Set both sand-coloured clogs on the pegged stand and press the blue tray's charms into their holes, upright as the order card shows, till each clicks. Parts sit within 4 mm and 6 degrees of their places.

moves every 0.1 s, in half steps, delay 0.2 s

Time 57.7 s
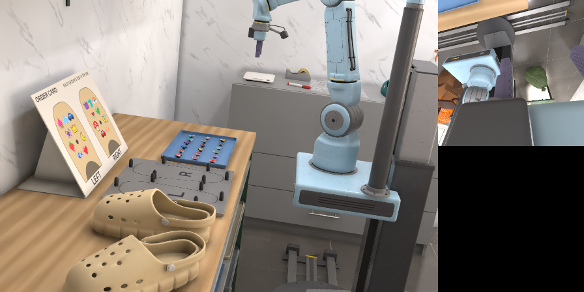C518 R542578756500600500514500599072e595509697

hold
B500503500
B500509500
B500519500
B500529499
B500538499
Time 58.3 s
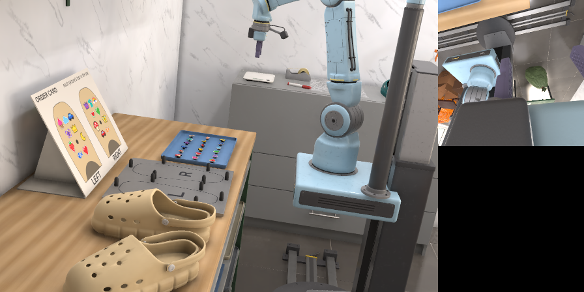C518 R542578754500600499514501599072e595509695

B500545499
B500552499
B500557499
B500562499
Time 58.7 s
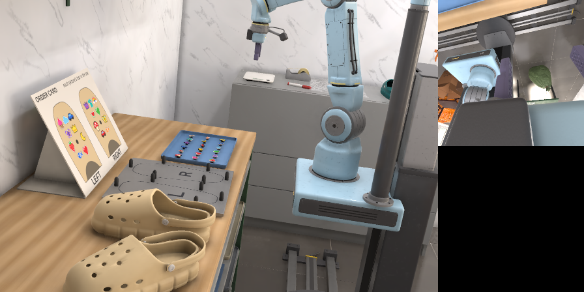C518 R540578737500600499514501599072e593509680

B500565499
B499566499
B499567499
B500565499
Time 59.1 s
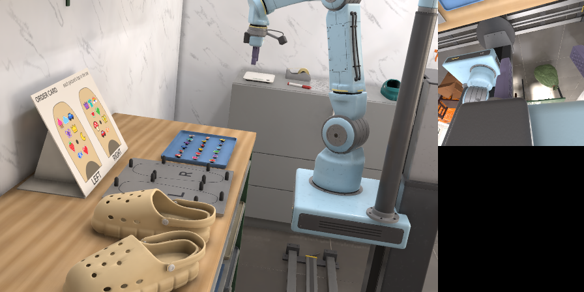C518 R536578710500600499515501599072e589509654

B500563499
B499560499
B499553500
B500547500
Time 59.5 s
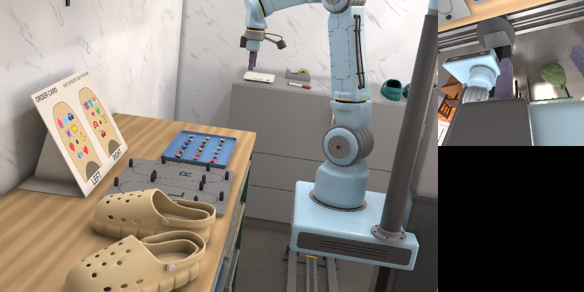C518 R533578686500600499515501599072e585509626

B500539499
B500532499
B500523500
B499513500
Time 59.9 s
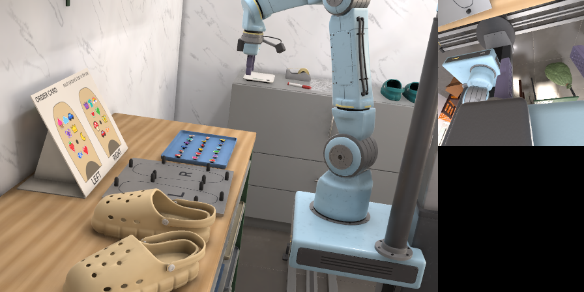C518 R530578665500600500515500599072e583509605

hold
hold
hold
hold
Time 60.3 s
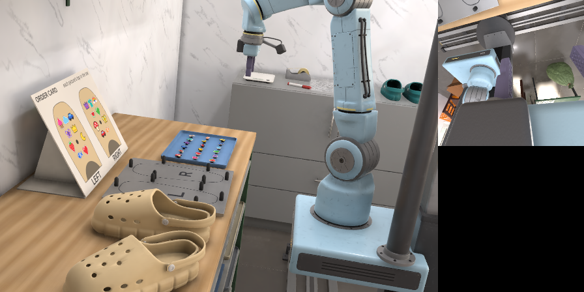C518 R529578659500600500515500599072e582509598

hold
hold
R486506477500498500460
R470514453500496500460
R452520426500490500460
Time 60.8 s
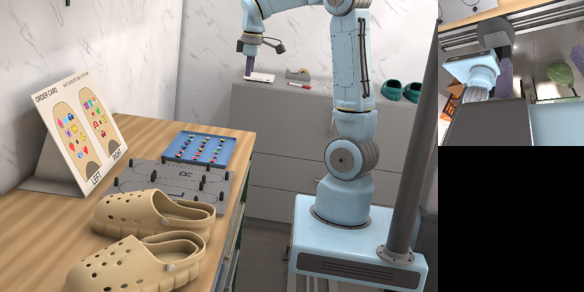C518 R529578659500600500515500599072e582509599

R439526409500486500460
R432530397500482500469
R430530396500480500500
R433530396500478500500
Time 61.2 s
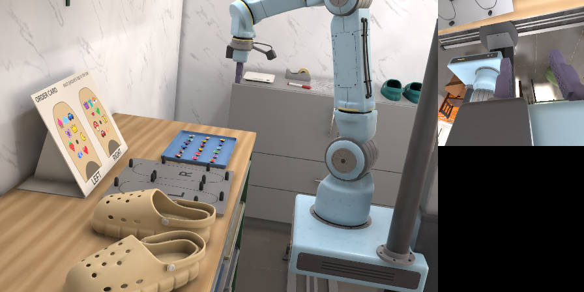C518 R520582644500600500509500600040e581509595

R432530397500478500500
R430530396500480500500
R430530396499480502500
R433530398499480502500
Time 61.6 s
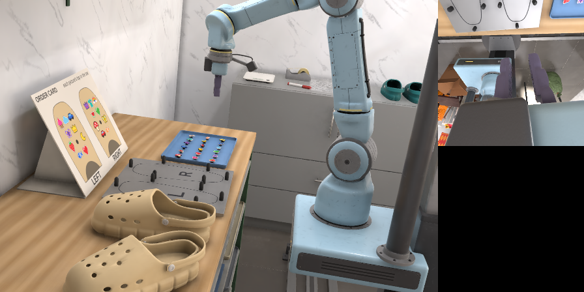C518 R505589622501600500493500600022e576510593

R436528402500482500500
R447522418502488501500
R463516442
R482508472499498502500
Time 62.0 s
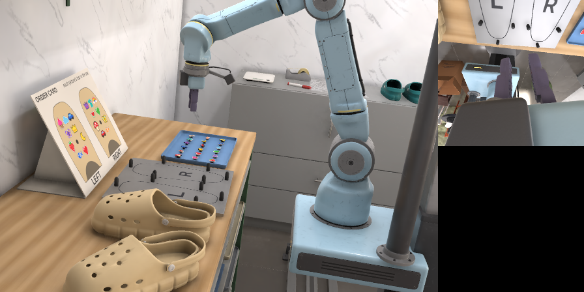C518 R490595600501600500478500598022e565513590

R494504491
hold
hold
hold
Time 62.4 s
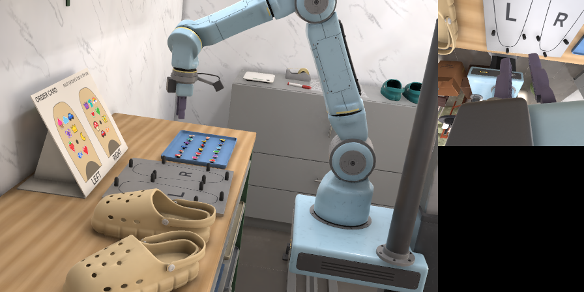C518 R485598592500600500476500597022e560515589

hold
hold
R499500502
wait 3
R494504480500502500500
R486510454
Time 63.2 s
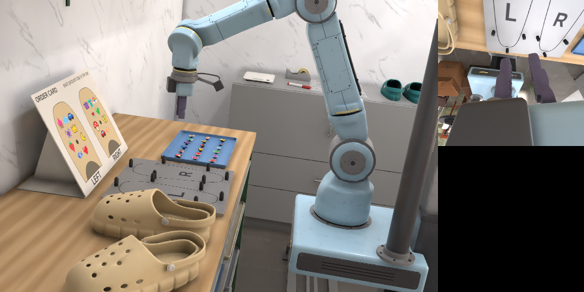C518 R485598592500600500476500597022e560515589

R473518425500506500500
R467522405500510500500
R464526394500512500500
R464526391500514500500
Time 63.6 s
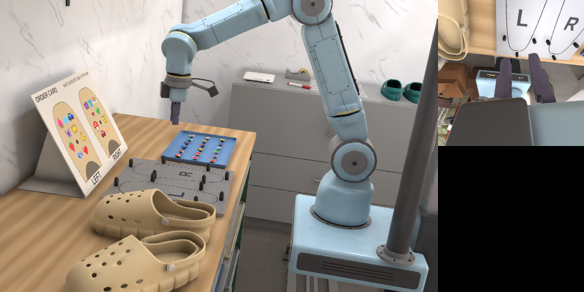C518 R481600581500600500479500598022e557516586

R464526391500514500500
R464526391500512500500
R464524394499512502500
R466524399499512502500
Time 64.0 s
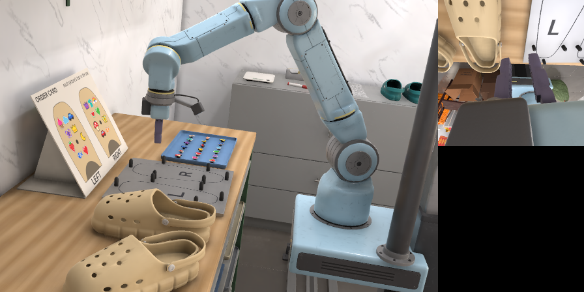C518 R473606557500600501489500599022e546521577

R473520418498508499500
R482514442498504499500
R490506470
hold
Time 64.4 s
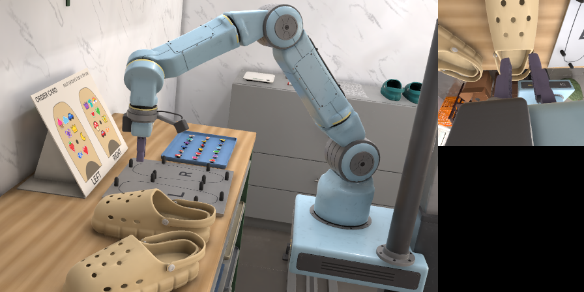C518 R466611538501600500496500600022e537529567

R500500500
hold
R504502498
R515518491500502500500
